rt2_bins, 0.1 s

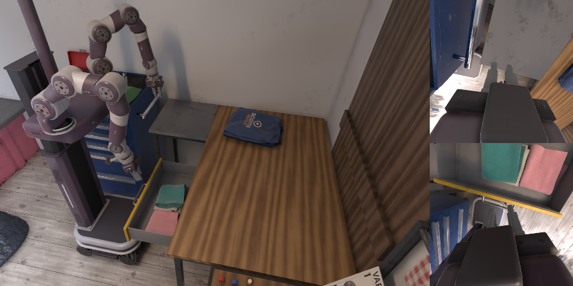R 349 -149 897, 21 15 -97, 43 -90 -5, 28. L 257 418 1011, 8 14 -99, 98 16 10, 20. Base. Camera 854 -985 1865, -13 76 -64, 98 19 3

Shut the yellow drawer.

0 128 128 128 128 128 128 180 128 128 128 128 128 128 201 114 133 128
